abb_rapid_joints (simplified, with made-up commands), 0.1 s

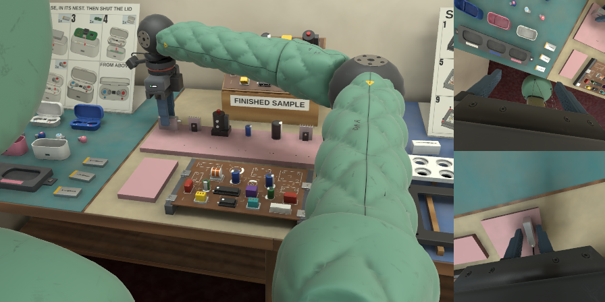R joints 91 15 -88 75 -90 92 157, 894 70 866, 0 0 -100, 99 -13 0, 28. L joints 93 54 -65 112 102 -115 60, 680 294 1086, 0 0 -100, 0 -100 0, 110. Torso joints 504. Camera -57 -213 1350, 85 12 -52, 12 -99 -4
T_ROB_R: MoveAbsJ [91.1,15.0,-88.3,75.2,-90.0,91.8,157.4], v10, fine, tool0;
T_ROB_R: g_MoveTo 28.2;
T_ROB_L: MoveAbsJ [92.7,54.4,-64.7,111.5,101.8,-114.7,60.0], v10, fine, tool0;
T_ROB_L: g_MoveTo 110.0;
Set_torso [504.0];

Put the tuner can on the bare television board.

T_ROB_R: MoveAbsJ [91.1,15.1,-88.3,75.3,-90.1,91.8,157.7], v10, fine, tool0;
